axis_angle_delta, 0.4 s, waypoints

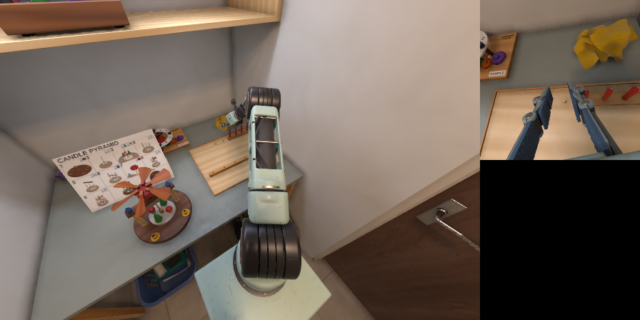R 767 -287 167, 67 15 -73, 20 -98 -2, 30. Base. Camera -13 93 788, 57 -35 -74, -53 -85 0

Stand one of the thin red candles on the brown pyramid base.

position: 2.5 -4.1 -2.5; rotation: 0.00 -0.16 -0.99 11.6
